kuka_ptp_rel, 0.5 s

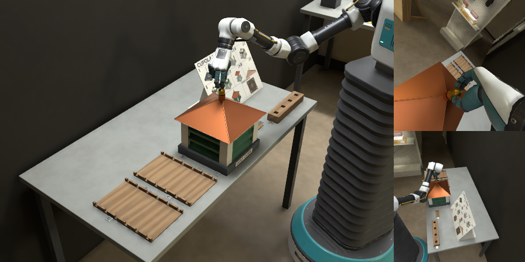R joints 49 19 74 39 -95 -36, 612 -317 331, 0 -1 -100, 79 61 -1, 23, tips 15 28 124, 24 66 125, 6 67 125, -10 42 57, -22 41 52. Torso joints 458. Base. Camera 1499 983 1222, -41 -70 -58, -86 50 1

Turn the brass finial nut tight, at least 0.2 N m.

PTP_REL {A1 14.61, A2 -1.06, A3 -26.51, A4 3.67, A5 -7.20, A6 -33.14}
GRIP(23.9)
SET_thumb({thumb_x 0.1, thumb_y -1.3, thumb_z 0.1})
SET_ring({ring_x 0.2, ring_y -0.8, ring_z 5.6})
SET_little({little_x 0.7, little_y -2.5, little_z 5.0})
